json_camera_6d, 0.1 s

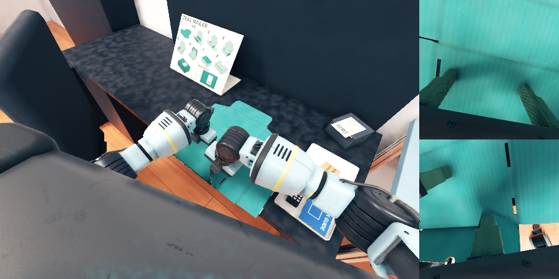R 24 106 647, -18 46 87, 75 63 -18, 0. L -22 20 771, 8 52 85, 76 51 -39, 97. Base. Head 21 53. Camera 1384, 0 -60 -80
{"right": {"position": [0.024, 0.106, 0.647], "rotation": [0.632, -0.624, 0.460, 0.754, 0.633, -0.176], "gripper": 0.000}, "left": {"position": [-0.022, 0.020, 0.771], "rotation": [0.640, -0.682, 0.354, 0.764, 0.514, -0.391], "gripper": 0.097}, "base": [0.000, 0.000, 0.000], "head": [0.366, 0.924]}

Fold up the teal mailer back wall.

{"right": {"position": [0.044, 0.089, 0.621], "rotation": [0.631, -0.621, 0.465, 0.747, 0.649, -0.147], "gripper": 0.000}, "left": {"position": [-0.022, 0.023, 0.771], "rotation": [0.643, -0.681, 0.350, 0.760, 0.512, -0.400], "gripper": 0.097}, "base": [0.000, 0.000, 0.000], "head": [0.366, 0.924]}
